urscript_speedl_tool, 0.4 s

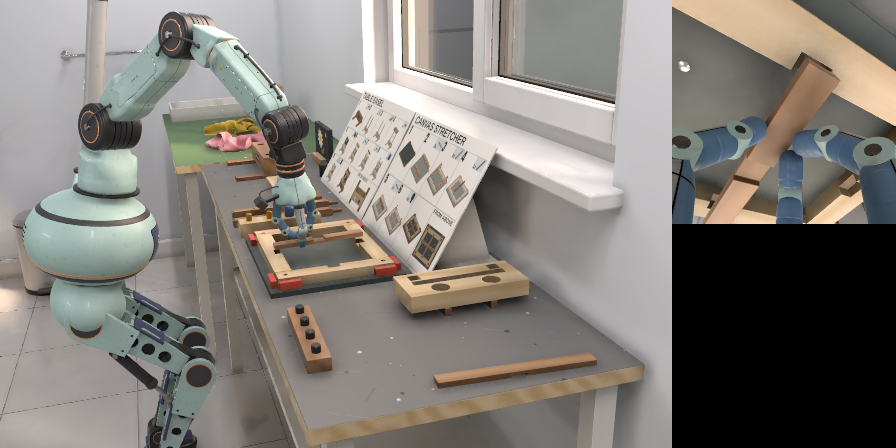R -103 527 1487, 5 99 13, -25 -12 96, 18, tips 0 -23 146, 8 11 142, -9 11 143. Base. Camera 585, -1 32 95, 100 5 0

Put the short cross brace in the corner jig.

speedl(in_tool([-0.002, -0.001, 0.009, -0.07, 0.05, -0.01]), a=5)
rq_move(250)
set_thumb([0.000, 0.000, 0.000])
set_index([0.000, 0.000, 0.000])
set_middle([0.000, 0.000, 0.000])
set_base([0.000, 0.000, 0.000])
